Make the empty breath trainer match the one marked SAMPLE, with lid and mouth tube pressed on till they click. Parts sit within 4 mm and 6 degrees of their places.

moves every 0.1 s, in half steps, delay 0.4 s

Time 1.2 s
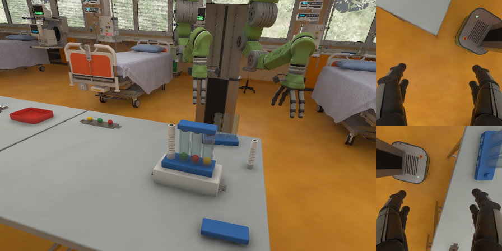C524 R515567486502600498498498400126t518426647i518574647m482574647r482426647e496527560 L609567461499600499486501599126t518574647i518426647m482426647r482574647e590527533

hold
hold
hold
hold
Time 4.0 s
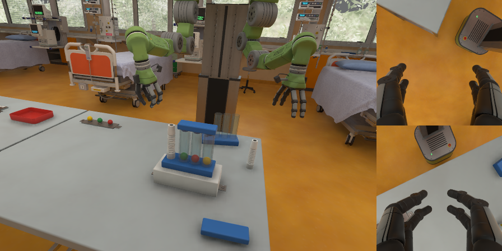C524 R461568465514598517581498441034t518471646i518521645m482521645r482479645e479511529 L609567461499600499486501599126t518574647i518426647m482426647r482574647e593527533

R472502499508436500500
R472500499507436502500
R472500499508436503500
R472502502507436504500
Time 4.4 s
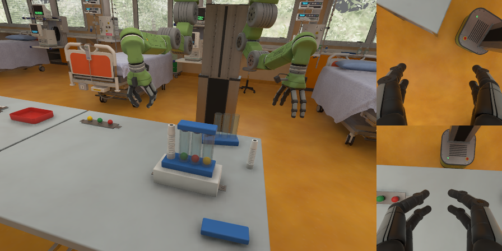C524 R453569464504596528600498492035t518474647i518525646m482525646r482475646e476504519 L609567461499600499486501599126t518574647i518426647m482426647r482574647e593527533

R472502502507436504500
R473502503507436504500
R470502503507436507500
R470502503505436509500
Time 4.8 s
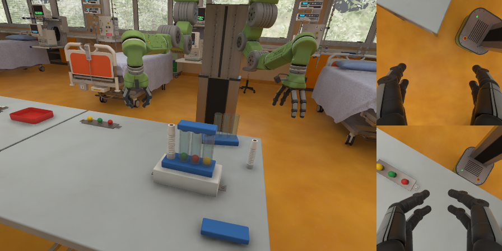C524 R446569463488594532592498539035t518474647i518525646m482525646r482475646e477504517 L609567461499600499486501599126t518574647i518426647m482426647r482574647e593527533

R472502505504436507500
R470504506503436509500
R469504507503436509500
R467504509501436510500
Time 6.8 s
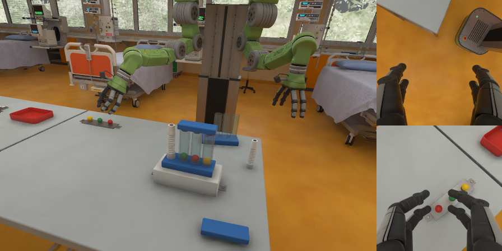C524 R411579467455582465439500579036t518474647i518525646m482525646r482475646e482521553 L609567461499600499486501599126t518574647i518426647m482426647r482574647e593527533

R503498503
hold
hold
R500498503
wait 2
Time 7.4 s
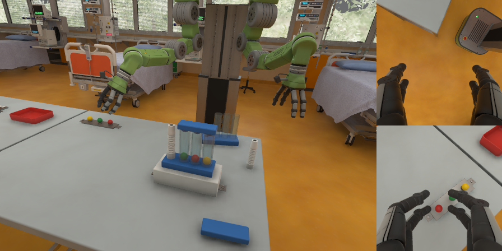C524 R411578467455582465439500579036t518474647i518525646m482525646r482475646e482521553 L609567461499600499486501599126t518574647i518426647m482426647r482574647e593527533

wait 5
R501508501
R503520500e499514499
R501534499
R501542499
R503542500
R503538500
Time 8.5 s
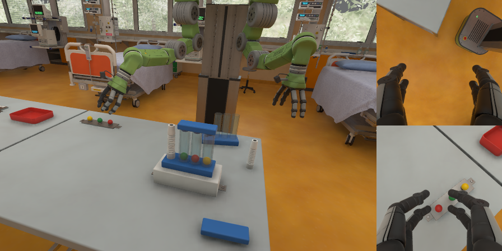C524 R411579468455582465439500579036t518474647i518525646m482525646r482475646e483521553 L609567461499600499486501599126t518574647i518426647m482426647r482574647e593527533

R501528501
R501518504
R500508503
hold
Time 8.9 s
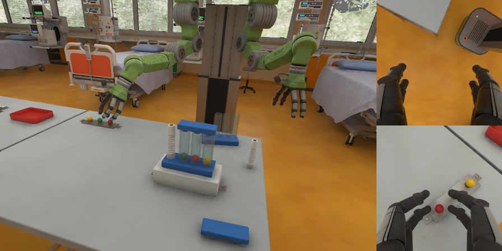C524 R412589467455582465439500580036t518474647i518525646m482525646r482475646e482526552 L609567461499600499486501599126t518574647i518426647m482426647r482574647e593527533

hold
hold
hold
hold
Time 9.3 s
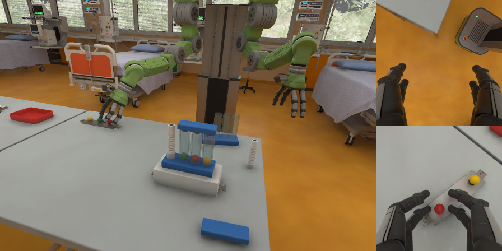C524 R412592467455582465439500579036t518474647i518525646m482525646r482475646e482527552 L609567461499600499486501599126t518574647i518426647m482426647r482574647e593527533

hold
Rt500505500i500496500m500496500r500504500
hold
Rt500505500i500495500m500495500r500505500
Rt500505500i500496500m500496500r500504500
Rt500505500i500496500m500496500r500504500
Rt500505500i500496500m500496500r500504500
Rt500505500i500496500m500496500r500504500
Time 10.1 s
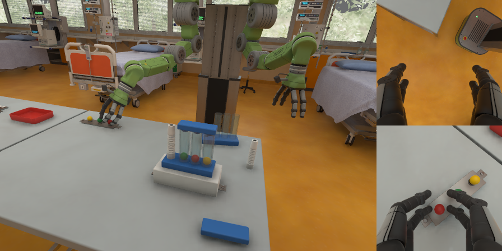C524 R412592467455582465439500579027t518479646i518522646m482522646r482478646e482527552 L609567461499600499486501599126t518574647i518426647m482426647r482574647e593527533

Rt500505500i500496500m500501500r500499500
Rt500505500i500496500m500501500r500499500
Rt500505500i500495500
Rt500505500i500495500
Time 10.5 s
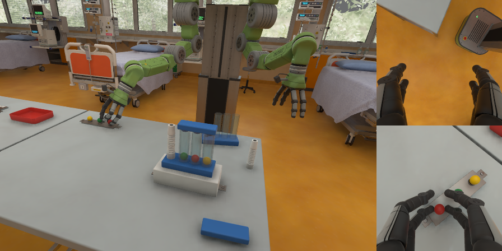C524 R412592467455582465439500579017t518484646i518518646m482519647r482482647e482527552 L609567461499600499486501599126t518574647i518426647m482426647r482574647e593527533

Rt500505500i500495500
Rt500504500i500495500
Ri500495500
Ri500495500
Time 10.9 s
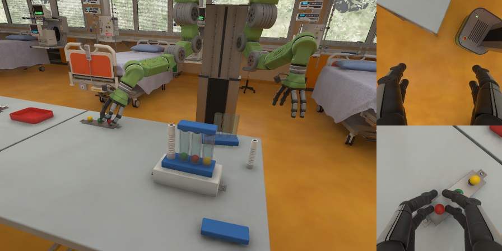C524 R412592467455582465439500579006t518491647i518513646m482519647r482481647e482527552 L609567461499600499486501599126t518574647i518426647m482426647r482574647e593527533

Rt500503499i500495498m500494499r500506499
Rt500502500i500497500m500497500r500503500
Rt500502499i500497499m500499500r500501500
Rt500504498i500493497m500495498r500505498
hold
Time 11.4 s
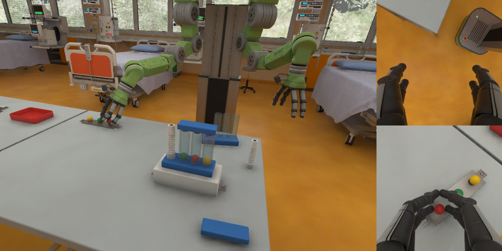C524 R412592467455582465439500579000t518494647i518508647m482519647r482481647e482527552 L609567461499600499486501599126t518574647i518426647m482426647r482574647e593527533

Rt500505498i500492497m500494498r500506498
hold
hold
R506484500t500504498i500493497
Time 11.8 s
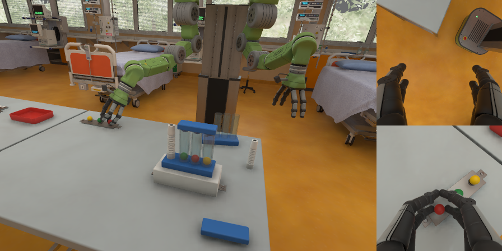C524 R412592467455582465439500579000t518495647i518507647m482518647r482482647e482527552 L609567461499600499486501599126t518574647i518426647m482426647r482574647e593527533

R513468493500498500500e506506503 Le500498500
R529450484500492500500i500494497
R548440475500488500500t500504498
R566436463500482500500
R582444459500480500500t500503498
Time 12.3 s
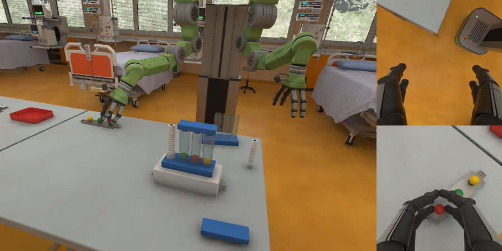C524 R412590467455582465439500579000t518495647i518507647m482518647r482482646e482526552 L609566461499600499486501599126t518574647i518426647m482426647r482574647e593527533

R591452456500478500500
R595458458499476499500
R598462461499476499500i500495497
R600466464500476500500i500495498
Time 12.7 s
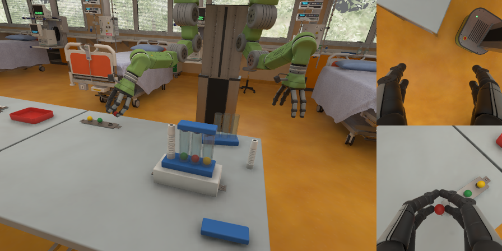C524 R424578460458582461431500573000t518495647i518507647m482518647r482482646e485525553 L609566461499600499486501599126t518574647i518426647m482426647r482574647e593527533

R603470467500474500500
R603472470499474499500
R603476472499474499500i500495498
R604478474499474499500t500503499
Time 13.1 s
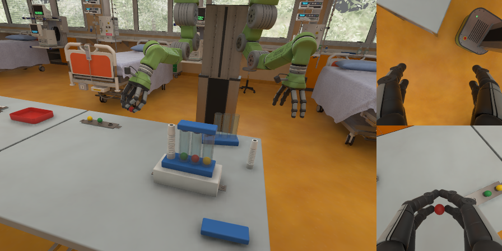C524 R445569451465582454420500560000t518494646i518507646m482518647r482482646e489522554 L609567461499600499486501599126t518574647i518426647m482426647r482574647e593527533

R607478477499474499500
R607480480500476500500
R608484484500476500500i500496498
R608486487499474499500
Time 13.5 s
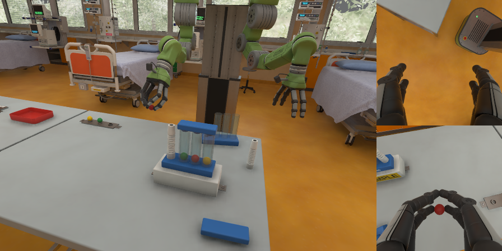C524 R467564444474581448410500544000t518494646i518507647m482518647r482482646e492522553 L609567461499600499486501599126t518574647i518426647m482426647r482574647e593527533

R608488490499474499500t500502498
R608488492499476499500
R611490495500476497500
R609494499500476497500
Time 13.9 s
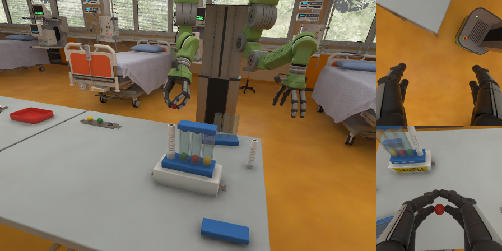C524 R494560439485581443403499525000t518494646i518507647m482518647r482482646e497521551 L609567461499600499486501599126t518574647i518426647m482426647r482574647e593527533

R607500504500476500500
R604502506499476499500
R592508507499478499500
R575512510499484499500
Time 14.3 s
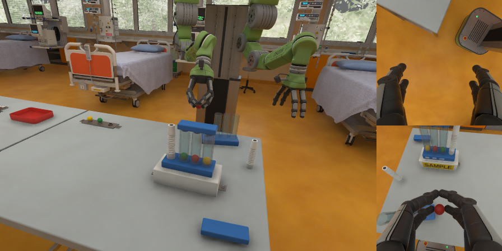C524 R515558438494581442400500509000t518494646i518507646m482518647r482482646e500521548 L609567461499600499486501599126t518574647i518426647m482426647r482574647e593527533

R548518510501490499500
R525516507500494497500
R507510504499496499500
R500502503
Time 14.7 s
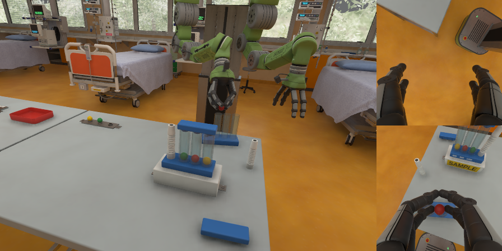C524 R537560439503581441400499493000t518494646i518507646m482518647r482482646e505521546 L609567461499600499486501599126t518574647i518426647m482426647r482574647e593527533

hold
hold
hold
hold
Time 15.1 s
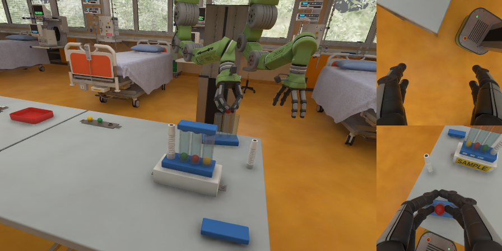C524 R542562440506581442401500489000t518494646i518507646m482518647r482482646e507522546 L609567461499600499486501599126t518574647i518426647m482426647r482574647e593527533

hold
hold
hold
R497498503
hold
R497498503
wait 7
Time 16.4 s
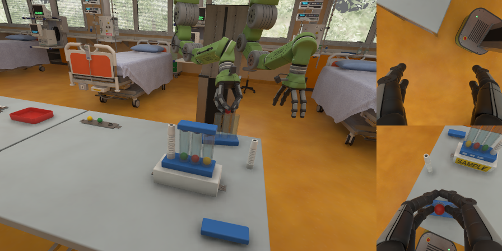C524 R542562439506581441401500489000t518493646i518506646m482518647r482482646e506522546 L609567461499600499486501599126t518574647i518426647m482426647r482574647e593527533

hold
hold
hold
hold
hold
hold
hold
hold
hold
hold
hold
hold
hold
hold
Rt500502499
hold
hold
hold
hold
hold
hold
hold
hold
hold
hold
hold
hold
hold
hold
hold
hold
hold
hold
hold
hold
hold
hold
hold
hold
hold
Rt500503499
hold
hold
hold
hold
hold
hold
hold
hold
Rt500502499
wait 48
Rt500502499i500498499r500505499
Rt500494500i500505500m500499499r500501499
R498496504t500483501i500516501m500505500r500495500
Rt500479501i500521501m500508500r500492500e501506499
Rt500485500m500508500r500492500
Rt500494500m500504500r500495500
Ri500503500r500498500
Rt500501500i500500499
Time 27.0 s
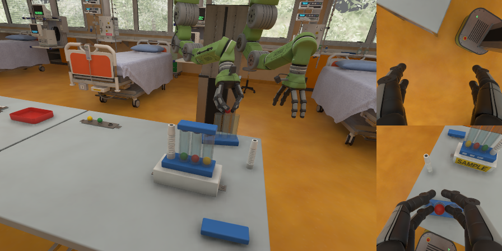C524 R542562440506581441401500489017t518482647i518515647m482520646r482480646e506522546 L609567461499600499486501599126t518574647i518426647m482426647r482574647e593527533

hold
Ri500499500
R497494503
R493482501t500501500i500499500
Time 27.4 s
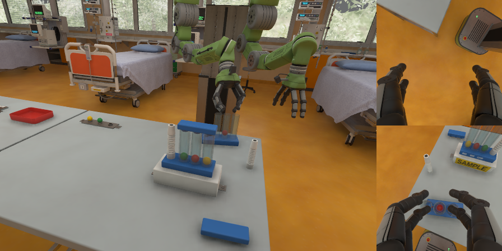C524 R542562440506581441401500489039t518472647i518528647m482526646r482474647e506523546 L609567461499600499486501599126t518574647i518426647m482426647r482574647e593527533

R482468501500504500500
R455462498500510500500
R427466497500516500500
R404474497500520500500
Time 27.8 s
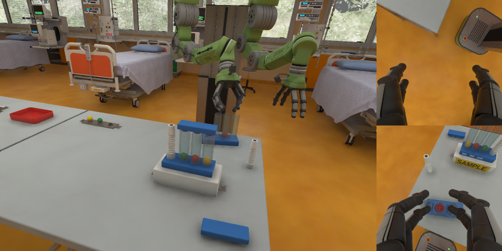C524 R542561440506581442401500489038t518473646i518527647m482526646r482474647e506523546 L609567461499600499486501599126t518574647i518426647m482426647r482574647e593527533

R392488499500522500500
R390498502500524500500
R391506506501524501500
R391510509501524501500 L500498503
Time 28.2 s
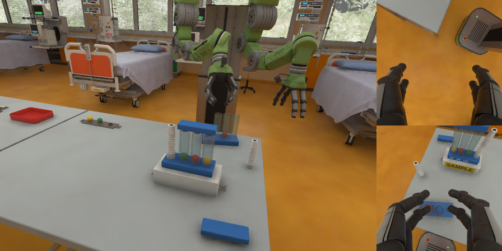C524 R530554439501581441400500498036t518474646i518526646m482526646r482474647e504521546 L609567461499600499486501599126t518574647i518426647m482426647r482574647e593527533

R391514512499524501500
R393516515499524501500
R393518518501524501500
R393520518501526501500
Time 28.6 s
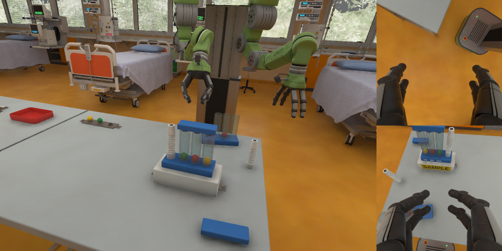C524 R503555439491581442401501517036t518474646i518526646m482526646r482474647e498522549 L609567461499600499486501599126t518574647i518426647m482426647r482574647e593527533

R393522520501526501500
R394524525499524501500
R397522525499524501500
R397524528501526501500
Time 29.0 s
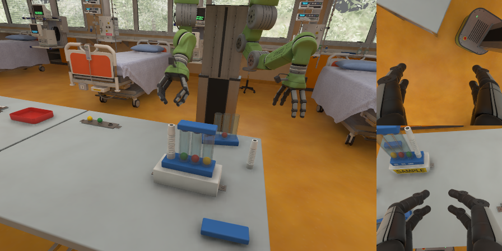C524 R480559442480581445406501534036t518474646i518526646m482526646r482474647e494524552 L609566461499600499486501599126t518574647i518426647m482426647r482574647e593527533

R399524529501524501500
R398526532499524501500
R400528533499524501500
R401526535501524501500
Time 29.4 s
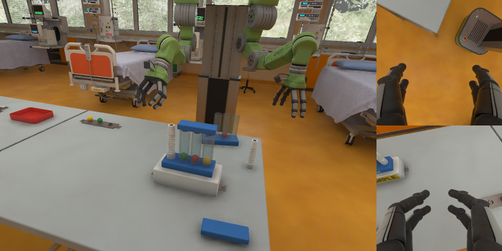C524 R459563446472581449413501549036t518474646i518526646m482526646r482474647e492526553 L609567461499600499486501599126t518574647i518426647m482426647r482574647e593527533

R402526539501524501500
R402528542499524501500
R404530543499524501500
R407528544501522501500
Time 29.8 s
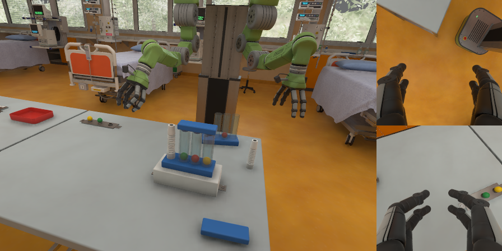C524 R437570453464581455423501563036t518474646i518526646m482526646r482474647e488528553 L609566461499600499486501599126t518574647i518426647m482426647r482574647e593527533

R414526545501520501500
R426524541500518503500
R442520535499516501500
R459512527500512500500
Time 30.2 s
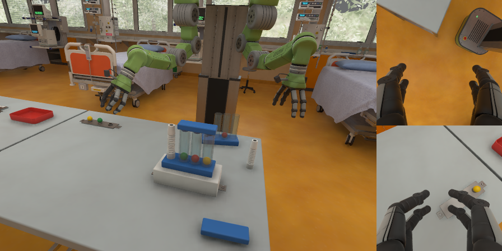C524 R416576462456581462435501576036t518474646i518526646m482526646r482474647e483530552 L609566461499600499486501599126t518574647i518426647m482426647r482574647e593527533

R475506518
R488502508
hold
hold
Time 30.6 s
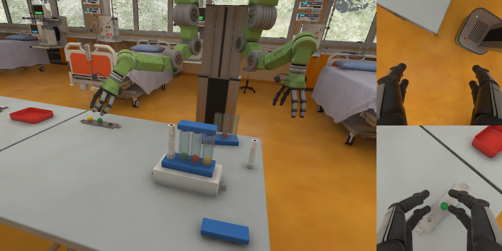C524 R400581470452581468445501583036t518474646i518526646m482526646r482474647e479532551 L609566461499600499486501599126t518574647i518426647m482426647r482574647e593527533

hold
hold
hold
hold
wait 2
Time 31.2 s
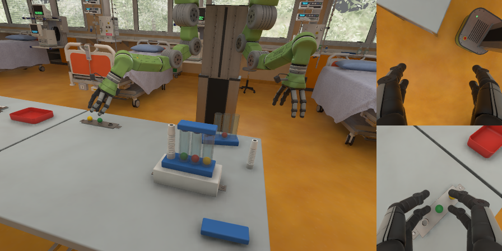C524 R398582471451581469446500584036t518474646i518526646m482526646r482474647e478532551 L609566461499600499486501599126t518574647i518426647m482426647r482574647e593527533

R504498502
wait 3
R501512501
R501524501
R501536501
R501540501
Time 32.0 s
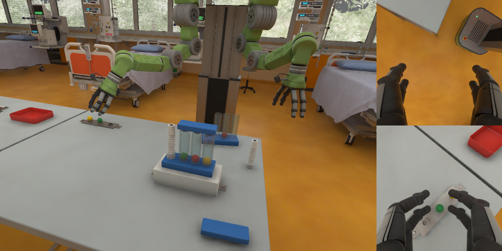C524 R399582471451581469446500584036t518474646i518526646m482526646r482474647e478532551 L609566461499600499486501599126t518574647i518426647m482426647r482574647e593527533

R501534501
R501522501
R501512501
hold
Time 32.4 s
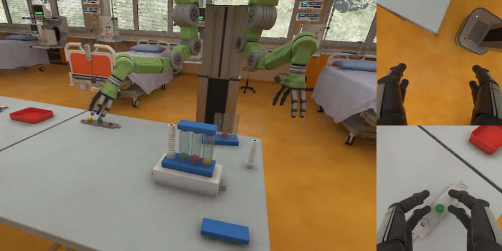C524 R399587471451582469446500584036t518474646i518526646m482526646r482474647e478534551 L609566461499600499486501599126t518574647i518426647m482426647r482574647e593527533

hold
hold
hold
hold
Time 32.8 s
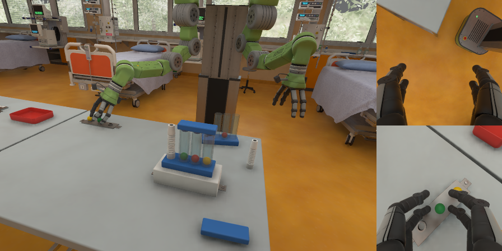C524 R399592471451581469446500584036t518474646i518526646m482526646r482474647e478535550 L609566461499600499486501599126t518574647i518426647m482426647r482574647e593527533

hold
R500498503t500505500i500495500m500495500r500505500
R498496504
Rt500505500i500495500m500495500r500505500
Rt500505500i500495500m500495500r500505500
Rt500505500i500495500m500495500r500505500
Rt500505500i500495500m500495500r500505500
Rt500505500i500495500m500495500r500501500
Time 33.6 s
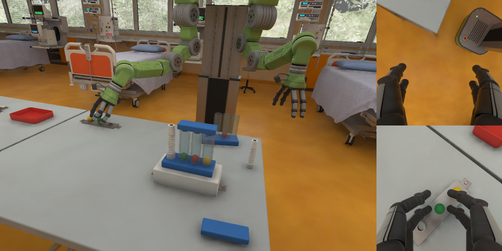C524 R398592471451581469446500584029t518478646i518523646m482523646r482477647e478535551 L609566461499600499486501599126t518574647i518426647m482426647r482574647e593527533

Rt500505500i500495500m500501500
Rt500505500i500495500m500501499r500500499
Rt500505500i500495500
Rt500505500i500495500
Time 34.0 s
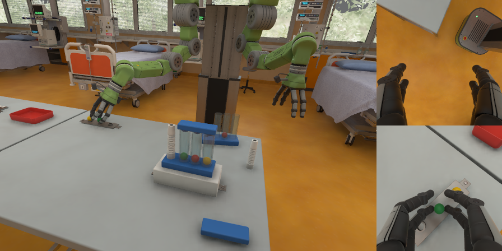C524 R398592471451581469446500584018t518484646i518517646m482518647r482481647e478535551 L609566461499600499486501599126t518574647i518426647m482426647r482574647e593527533

Rt500505500i500495500
Rt500504500i500495500m500501500r500499500
Rt500500499i500499500m500499500r500501500
Rt500504498i500493497m500493498r500507498
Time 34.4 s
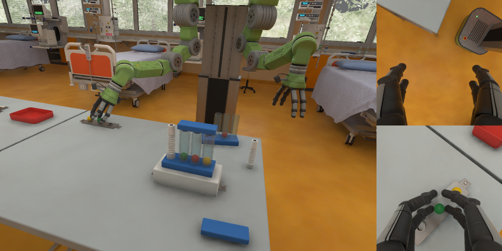C524 R398592471451581469446500584004t518491646i518511647m482519646r482481646e478535551 L609566461499600499486501599126t518574647i518426647m482426647r482574647e593527533

Rt500506498i500491496m500490498r500510498
Rt500506498m500491498r500509498
Rt500503499i500496498m500496499r500504499
hold
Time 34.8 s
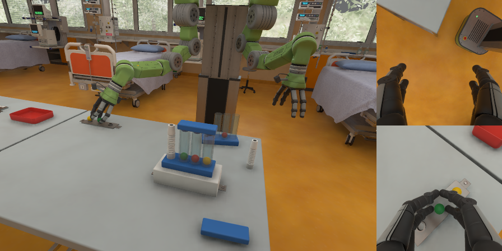C524 R398592471451581469446500584000t518494646i518508647m482519646r482481646e478535551 L609566461499600499486501599126t518574647i518426647m482426647r482574647e593527533

R500496500
R503486497i500495498
R510472493t500502499
R527456485500496500500i500496498
R545444475500490500500
R565440464500484500500
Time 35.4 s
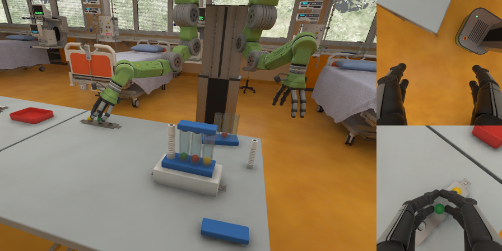C524 R398592471451581469446500584000t518495646i518507646m482518646r482482646e478535550 L609566461499600499486501599126t518574647i518426647m482426647r482574647e593527533

R578446460500482500500
R585452456500480500500
R588458456500478500500
R591464459500478500500
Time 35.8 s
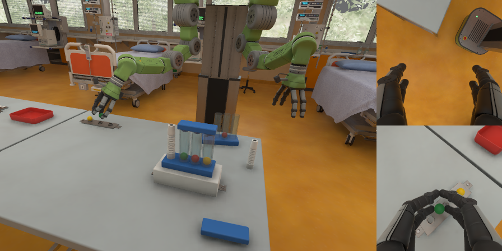C524 R404583467452581467443500582000t518495646i518507646m482518646r482482646e479533551 L609566461499600499486501599126t518574647i518426647m482426647r482574647e593527533

R595470464501478499500
R597472464500478497500
R597474467499476499500
R597476469499476499500
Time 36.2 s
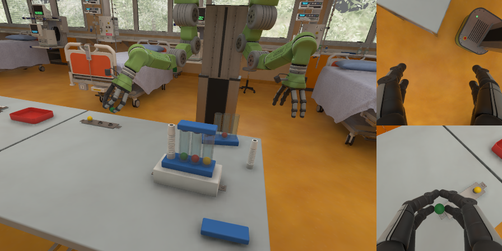C524 R422573458457581460432499573000t518495646i518507646m482518646r482482646e484531551 L609566461499600499486501599126t518574647i518426647m482426647r482574647e593527533

R599478471500476500500
R601480474501476499500
R603482475500476497500
R603482478499476499500
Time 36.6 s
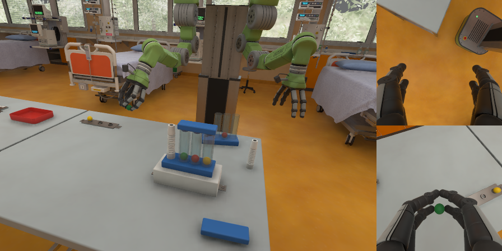C524 R445566449465581453419499559000t518495646i518507646m482518646r482482646e489529551 L609567461499600499486501599126t518574647i518426647m482426647r482574647e593527533

R603484481499476499500
R602486484500476500500
R604490485500476500500
R605490489500476497500
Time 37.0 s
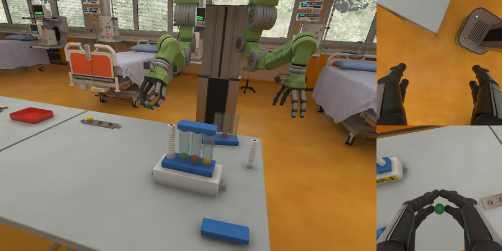C524 R465563443473581449411499546000t518495646i518507646m482518646r482482646e492528550 L609567461499600499486501599126t518574647i518426647m482426647r482574647e593527533

R605492492500476497500
R604494494499476499500
R603496496499476499500t500501498e522512485 Le500498500
R605500501500476500500
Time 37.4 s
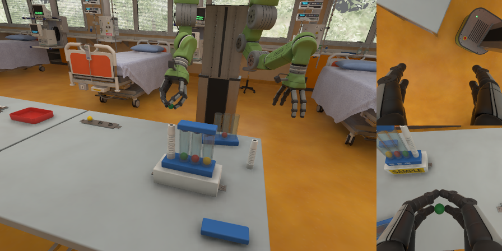C524 R488560439482581445405499530000t518495646i518507646m482518646r482482646e496528549 L609567461499600499486501599126t518574647i518426647m482426647r482574647e593527533

R599504503501478499500t500502499
R585508506500480497500
R569514507499484499500
R545516507499490499500
